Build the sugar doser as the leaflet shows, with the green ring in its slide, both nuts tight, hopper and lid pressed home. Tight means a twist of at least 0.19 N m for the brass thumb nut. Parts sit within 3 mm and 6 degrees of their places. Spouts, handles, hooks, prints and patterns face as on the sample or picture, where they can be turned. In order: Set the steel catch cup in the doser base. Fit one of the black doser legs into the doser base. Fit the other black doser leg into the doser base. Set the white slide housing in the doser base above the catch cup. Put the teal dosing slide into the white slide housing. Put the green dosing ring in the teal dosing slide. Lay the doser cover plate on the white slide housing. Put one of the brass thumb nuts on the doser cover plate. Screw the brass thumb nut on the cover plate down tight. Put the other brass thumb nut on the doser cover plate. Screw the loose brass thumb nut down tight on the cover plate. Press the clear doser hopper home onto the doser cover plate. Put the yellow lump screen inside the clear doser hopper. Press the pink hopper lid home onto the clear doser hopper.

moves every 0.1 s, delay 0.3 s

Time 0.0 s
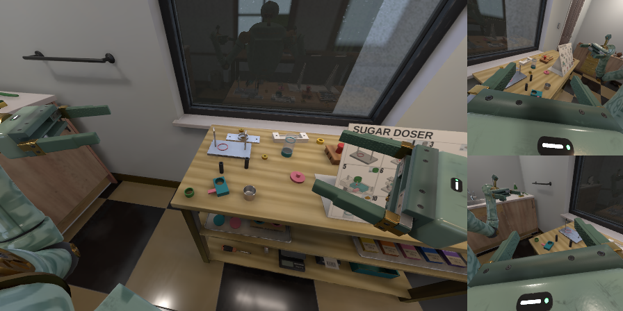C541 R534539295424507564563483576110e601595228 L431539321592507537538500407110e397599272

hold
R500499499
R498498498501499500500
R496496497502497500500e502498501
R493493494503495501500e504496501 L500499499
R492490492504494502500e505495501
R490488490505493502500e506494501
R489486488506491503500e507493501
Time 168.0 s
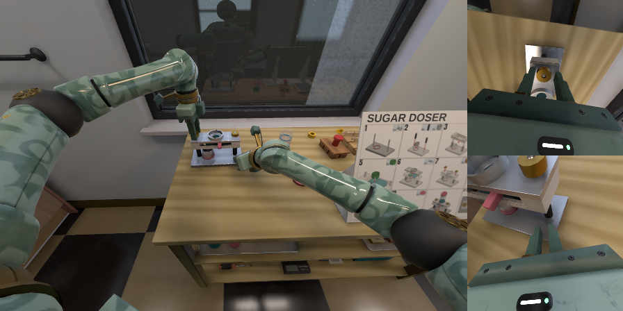C541 R501601361458563565584500554014e575563273 L462580368500600500497500600038e409533318

L500500499499446500500
L501500499499446499500e500488498
L500499500498446499500
L500499500498446499500
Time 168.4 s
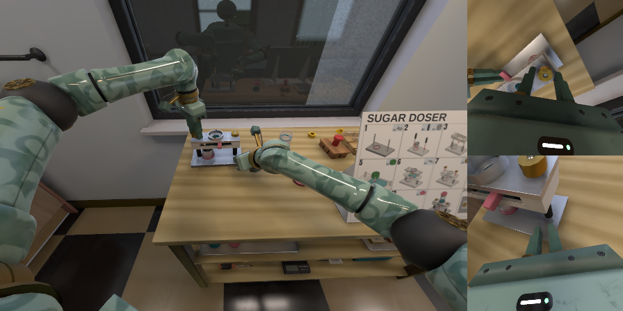C541 R501601361458563565584500554014e575563273 L462580368500600500425500566038e409528318

L501500500499446499500
L501500500499446500500
L500499500498446500500
L500499500499446499500e503486498
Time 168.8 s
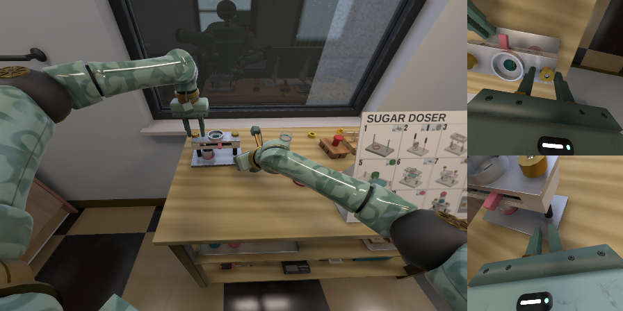C541 R501602361458563565584500554014e575563273 L462581368500600500400500490038e409524318

L500500499499450499500
L500499499499468500500
L500500500500489500500
hold
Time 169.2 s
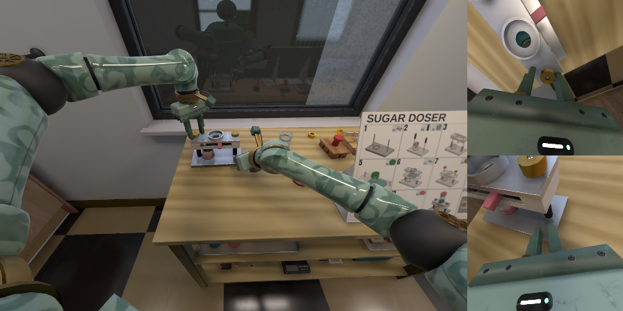C541 R501602361458563565584500554014e575563273 L462581368500600500439500421038e411519317

hold
L500499500500508500462
L500499500500518500500
L501500501501532500500
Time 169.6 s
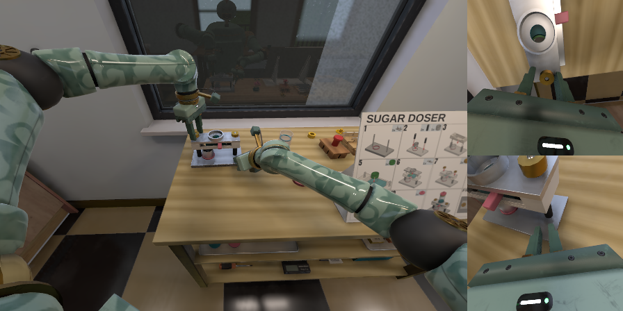C541 R501602361458563565584500554014e575563273 L462581368500600500464500407038e411517316

L501500500502545500500
L501500500502551500500
L501499501502552500500
L501499501502552500500
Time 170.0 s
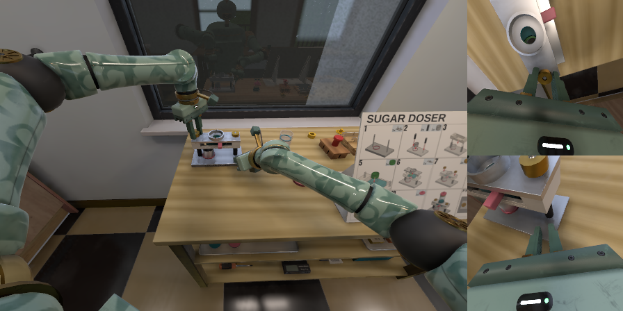C541 R501602361458563565584500554014e575563273 L462581368500600500440500420025e411519317

L501499501502552500500
L502499502502552499500
L502499502502552499500
L503499501503552499500e497508500
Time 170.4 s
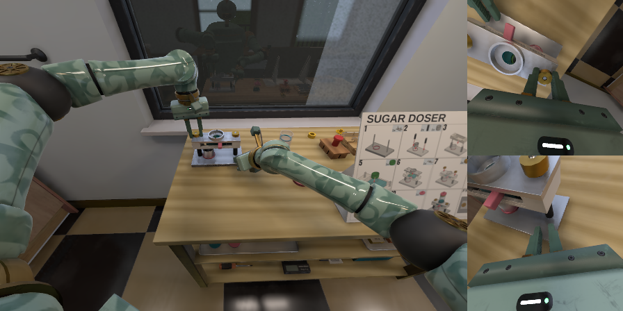C541 R501602361458563565584500554014e575563273 L462581368499600499401499484025e410524318

L503499501503552499500
L503499501502552499500
L503499501501552499500
L504499500502552499500
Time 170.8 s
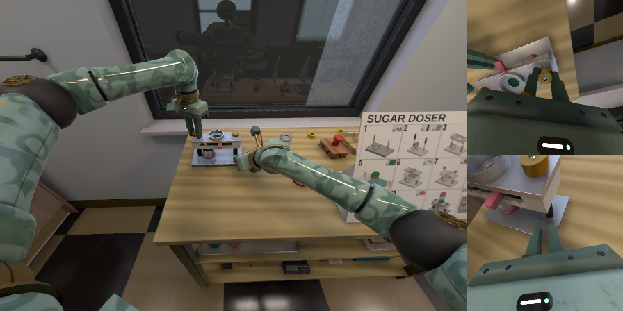C541 R501602361458563565584500554014e575563273 L461581368499600500419500558025e409528318

L504499500502552499500
L504499499502552499500
L504499499502552499500
L504499499502553499500
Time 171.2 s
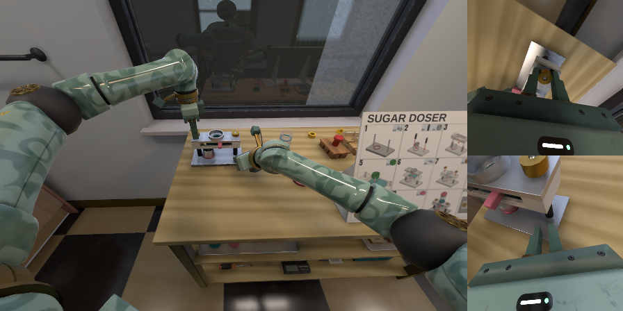C541 R501601361458563565584500554014e575563273 L461581368499600499483500599025e409532318

L504499498502552499500
L503499498502553499500
L503500498502552499500
L503500498502552499500
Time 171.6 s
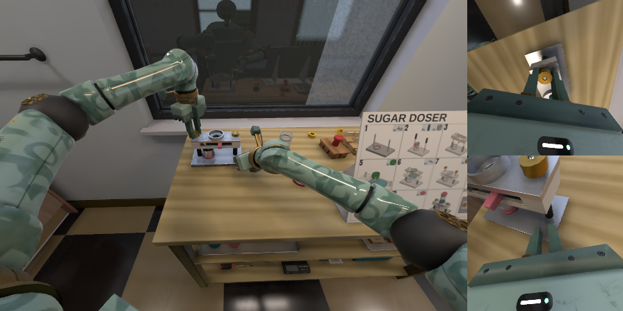C541 R501601361458563565584500554014e575563273 L461581368499600499557501582025e410536319

L502500497502552499500
L502500497502552499500
L501500498501553499500
L501500498501553499500
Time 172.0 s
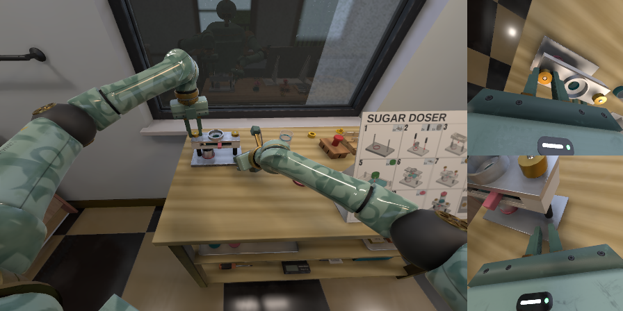C541 R501601361458563565584500554014e575563273 L462581368499600500598501518025e411541319

L500500498501552499500
L500500498501552500500
L499500498501552500500
L499500499501552500500
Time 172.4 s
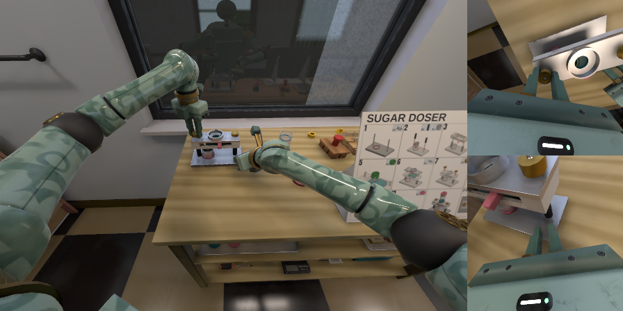C541 R501601361458563565584500554014e575563273 L462581368500600500582500443025e412546319

L498500499501548500500
L498500500501530500500
L498500500501511500500
hold
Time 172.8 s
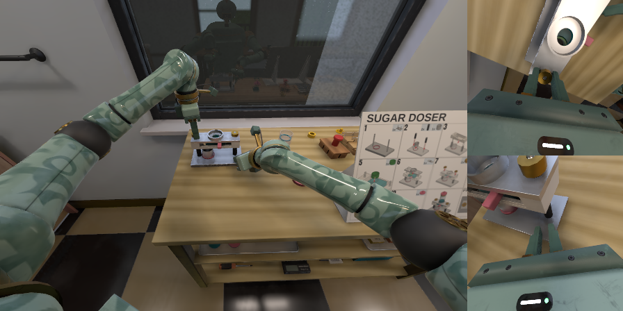C541 R501601361458563565584500554014e575563273 L462581368500600500518500402025e414550320

hold
L498500500501492500513
L498500500501482500500
L499500500500467500500
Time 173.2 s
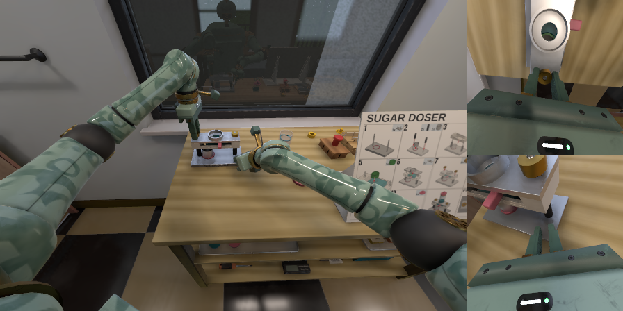C541 R501601361458563565584500554014e575563273 L462581368500600499491499400025e415552320

L500499500499453500500
L500499500499447500500
L500499500499447499500
L500500500499447499500
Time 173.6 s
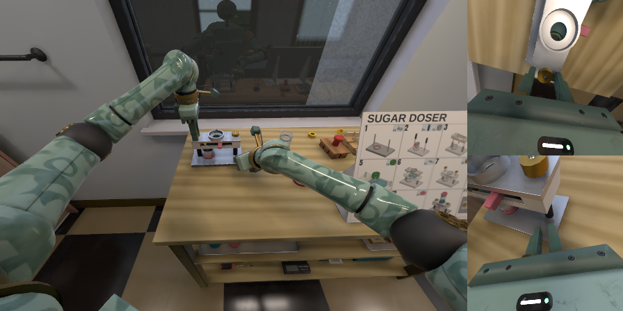C541 R501601361458563565584500554014e575563273 L462581368500600500519500402038e414550320

L501500500499446500500
L501499500499446500500
L500499500499447499500
L500499500499447499500
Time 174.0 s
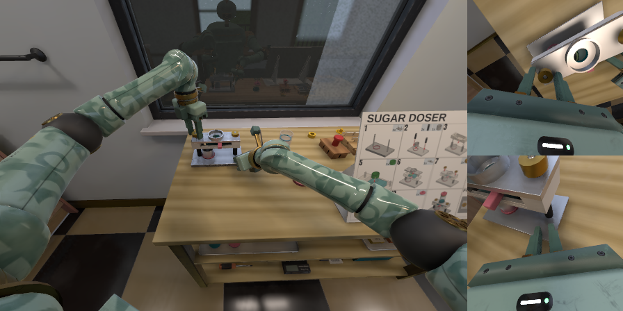C541 R501601361458563565584500554014e575563273 L462581368500600500584500446038e411545319

L500499500498446500500
L500499500498446500500
L500500500499447500500
L500500499499447499500
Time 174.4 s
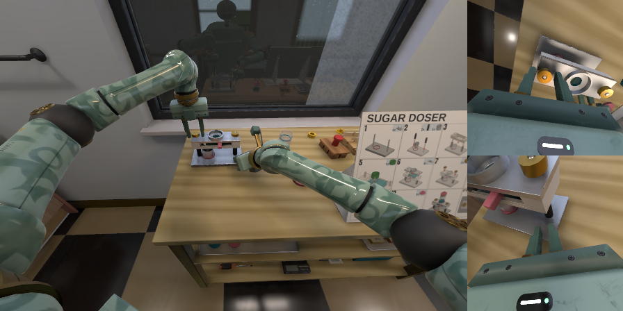C541 R501601361458563565584500554014e575563273 L462581368500600501597499524038e410540319

L501499499499446499500
L501499500498446499500
L500500500498447500500
L500500500499447500500
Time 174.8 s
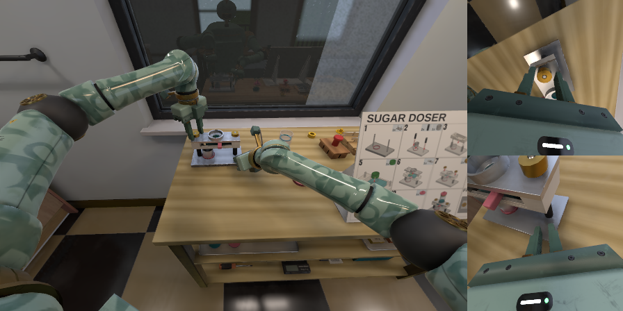C541 R501601361458563565584500554014e575563273 L462581368500600500548500588038e409535319

L500499500499446500500
L500499500499446499500
L500500500499447499500
L500500499498446499500
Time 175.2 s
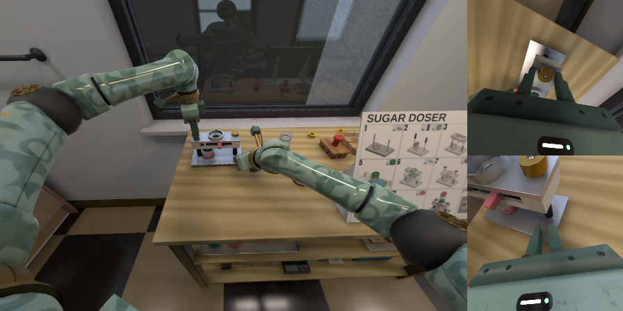C541 R501601361458563565584500554014e575563273 L462581368500600500469500595038e409531318

L501499499498446499500
L501499500499447500500e502486498
L500500500499447500500
L500500500499446499500
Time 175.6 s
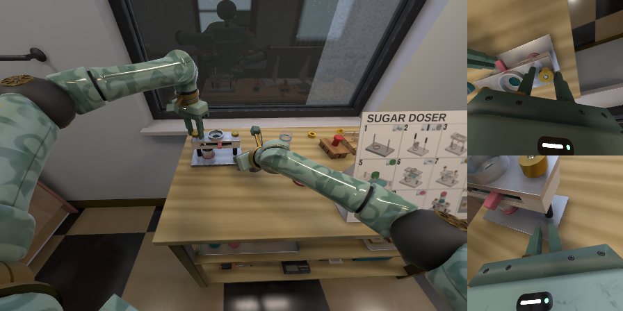C541 R501601361458563565584500554014e575563273 L462581368500600500409500541038e409527318

L500500500498446499500
L501499500498446499500
L501499500499446500500
L500500499499447500500
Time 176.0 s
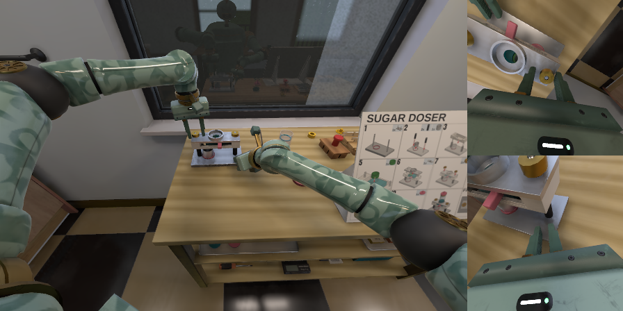C541 R501601361458563565584500554014e575563273 L462581368500600500407500462038e410522317

L500500500499450499500
L500499500499469499500
L500499500500489500500
hold
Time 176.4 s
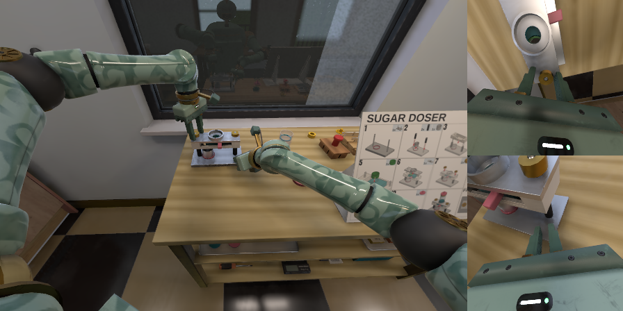C541 R501601361458563565584500554014e575563273 L462581368500600500464500407038e411517317

hold
L500500499500508500462
L500500499500518500500
L500500500501533500500e499504501
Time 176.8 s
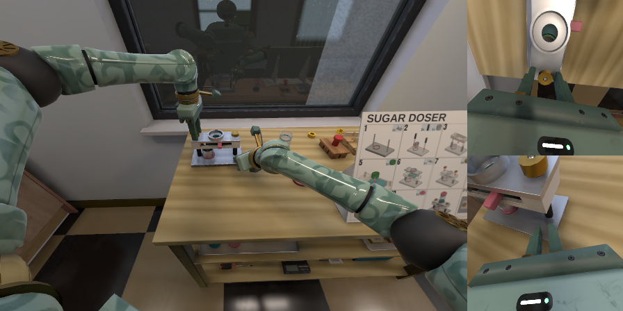C541 R501601361458563565584500554014e575563273 L462581368500600500492500400038e412516316

L500500501501547500500
L500500501502553500500
L500500502502555500500
L500500502503555500500
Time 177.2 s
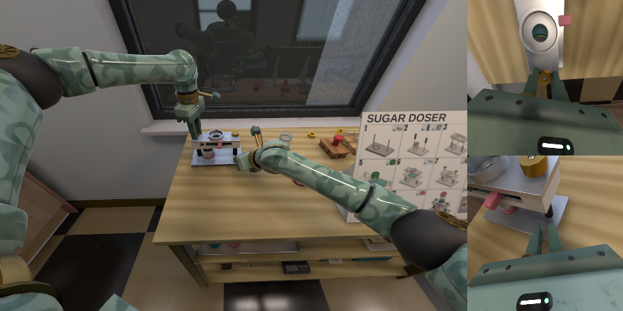C541 R501602361458563565584500554014e575563273 L462581368500600500464500407025e411517317

L500500502503555500500
L501500503503554500500
L502500503502555499500
L502500502502555499500
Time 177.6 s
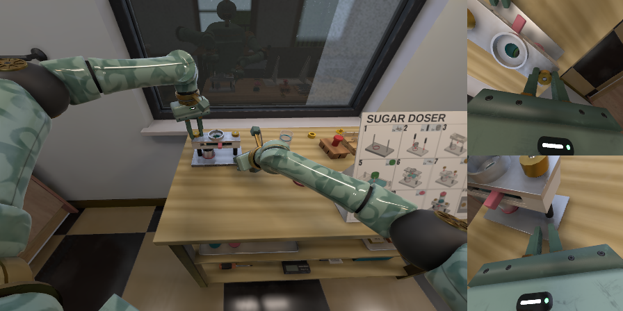C541 R501602361458563565584500554014e575563274 L462581367500600499408499462025e410522318

L503500501502555499500
L503500501502555499500
L504500501502555499500
L504500500502555499500e501508502
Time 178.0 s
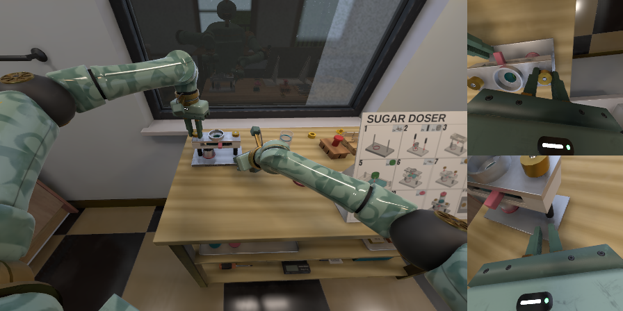C541 R501602361458563565584500554014e575563274 L461581368499600499409499541025e410527318

L505500499502555499500e500507501
L505500499502555499500
L505500498502555499500
L505500498502555499500
